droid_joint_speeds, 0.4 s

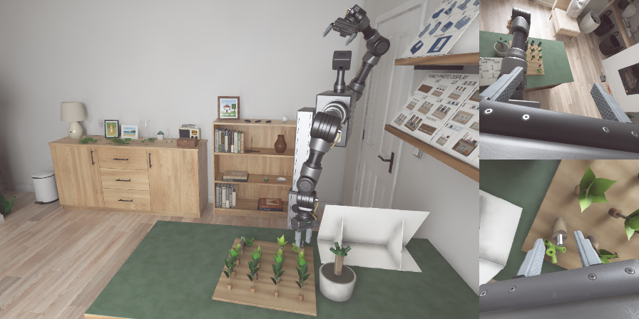R joints -34 96 -68 103 13 -8 -55, 36 -630 905, 0 0 -100, -57 -82 0, 48. L joints 154 -6 -38 77 -58 44 159, 30 -176 1772, -32 -74 -59, -93 13 35, 110. Torso joints 932. Base. Camera 248 -1785 1627, -39 87 -29, 91 41 1

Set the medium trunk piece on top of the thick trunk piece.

[0.05, -0.19, 0.09, -0.18, -0.15, 0.02, -0.05, 0.56, 0.00, 0.00, 0.00, -0.01, 0.00, 0.00, 0.00, 0.00, 0.000, 0.000, 0.000, 0.000]
